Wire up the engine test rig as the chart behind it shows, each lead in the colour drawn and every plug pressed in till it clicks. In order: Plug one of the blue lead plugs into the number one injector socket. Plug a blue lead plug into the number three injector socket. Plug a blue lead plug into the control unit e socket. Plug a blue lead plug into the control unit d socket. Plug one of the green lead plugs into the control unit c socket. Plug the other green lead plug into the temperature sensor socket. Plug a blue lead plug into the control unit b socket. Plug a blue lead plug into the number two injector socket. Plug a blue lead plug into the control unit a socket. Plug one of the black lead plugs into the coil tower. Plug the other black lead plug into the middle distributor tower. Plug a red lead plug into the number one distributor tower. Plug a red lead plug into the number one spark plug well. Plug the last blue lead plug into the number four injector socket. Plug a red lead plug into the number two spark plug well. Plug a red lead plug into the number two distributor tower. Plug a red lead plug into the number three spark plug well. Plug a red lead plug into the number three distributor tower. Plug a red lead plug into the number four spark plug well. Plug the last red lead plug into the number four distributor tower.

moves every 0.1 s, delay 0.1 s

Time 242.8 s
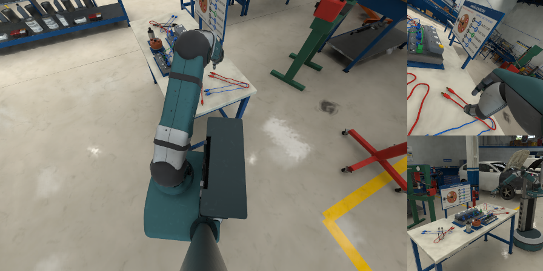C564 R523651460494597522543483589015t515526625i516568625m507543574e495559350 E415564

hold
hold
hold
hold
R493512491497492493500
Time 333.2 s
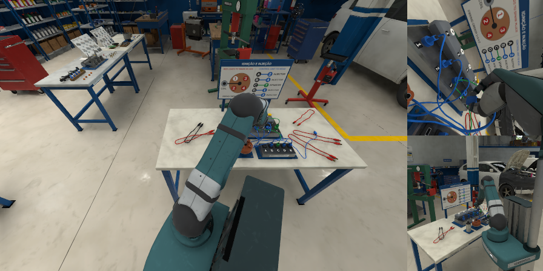C546 R601659424550586505513487598003t508534624i517560625m507545563e533560338 E435546

R513538475496501497500
R507537488
R502531495
R501521498
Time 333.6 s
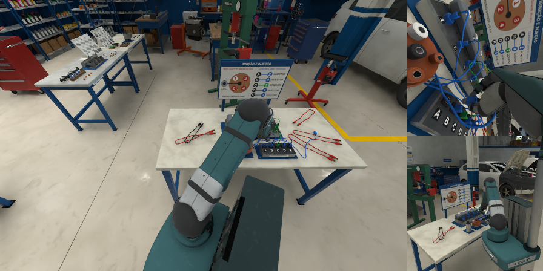C546 R607673413554584500513492599003t508534624i517560625m507545563e539564338 E435546

R501510499t505513497i501488496
hold
hold
hold
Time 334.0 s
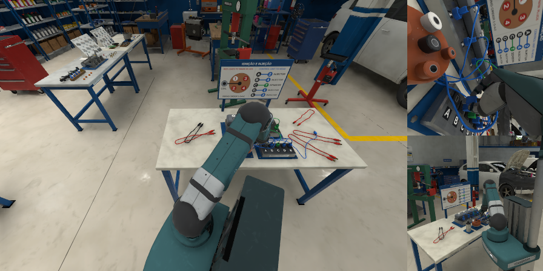C546 R607679412554584500513492599004t509534624i517560625m507545563e541568340 E435546

hold
hold
R500501500503503501500
R500502500507506503500
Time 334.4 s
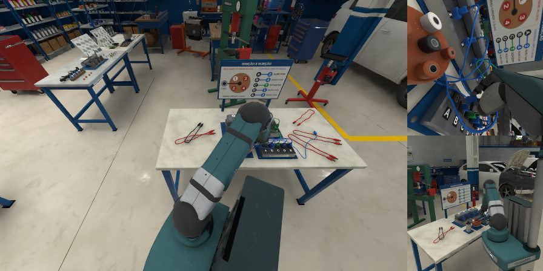C546 R607678412554584500513491599004t509534624i517560625m507545563e541568340 E435546

R500502500509508505500
R500502499508507505500
R500504499505504503500
R500506500
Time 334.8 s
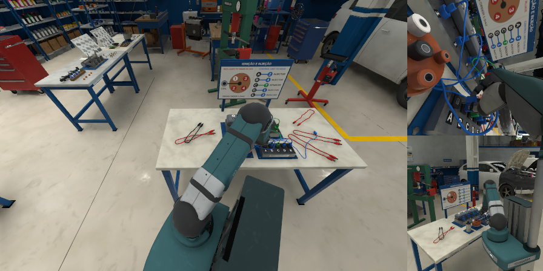C546 R607679412549587504524482595004t509534624i517560625m507545563e541568340 E435546

R500506500501500500500
R500506500
R500505500
R500504500500500500500
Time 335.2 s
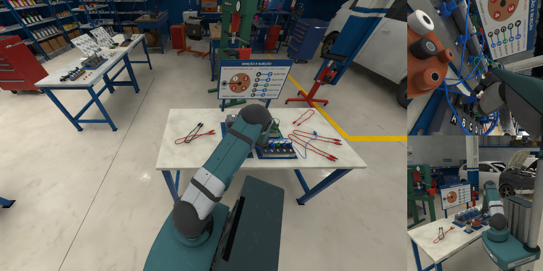C546 R607682412549587505524481595004t509534624i517560625m507545563e542570340 E435546

R500504500
R500504500
R501503501497500502500
R501502501496500503500
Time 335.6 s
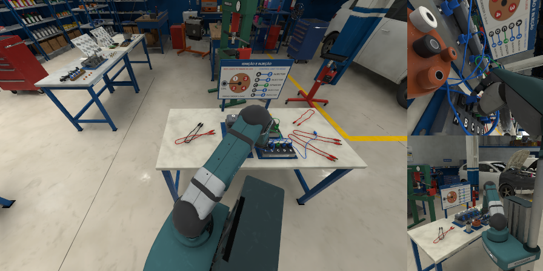C546 R608684413548587504525482595004t509534624i517560625m507545563e543571341 E435546

R501502500500501502500
R499503498505502499500
R497504498505499495500
R496504499501496492500
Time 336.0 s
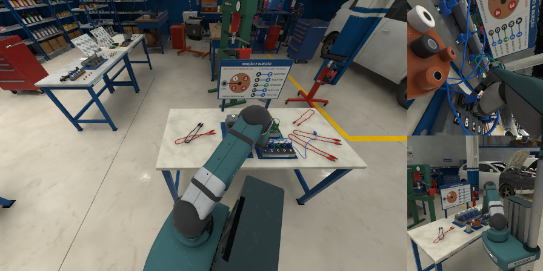C546 R608684412548587506526480594004t509534624i517561625m507545563e543572341 E435546

R497504501495493492500
R498504502492493495500
R499504502494496498500
hold
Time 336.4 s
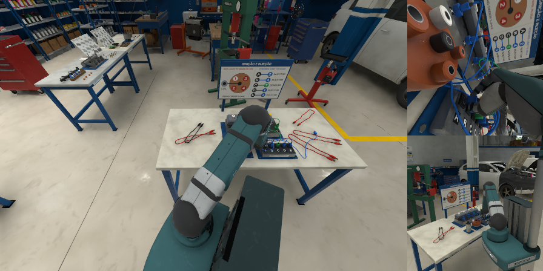C546 R607684413556583505516484597003t509534624i516561625m507545563e542572342 E435546

R500504500499500501500
hold
hold
hold
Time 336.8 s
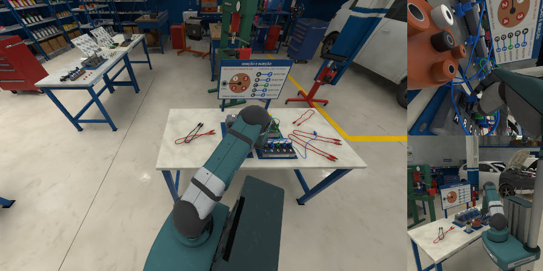C546 R607685413555583504516485598003t509534624i516561625m507545563e542572342 E435546

R499505500t505521493i503479492m500500501
R499507500t507530487i505470486
R499508500i505470485
R499510500t508530487i505468484
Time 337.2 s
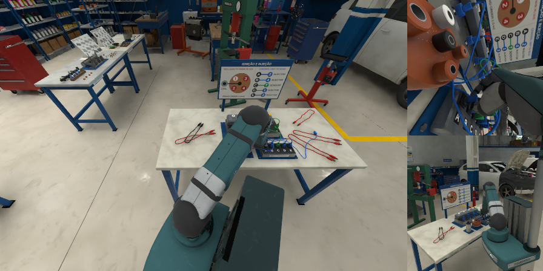C546 R607685413555583504516484597002t508536623i516561625m507545563e543573342 E435546

R499511499t509529487m500500499
R499512499
R498514499
R498515499t512529487i506469485
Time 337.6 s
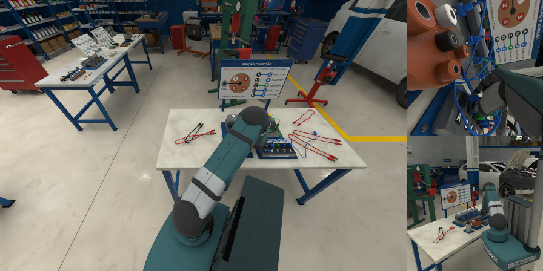C546 R607686413556583505516484597000t506538622i516562625m507545563e543573343 E435546

hold
hold
hold
R499506500499500501500t507514495i503482494
R500501500500500500500t500499500i500499500
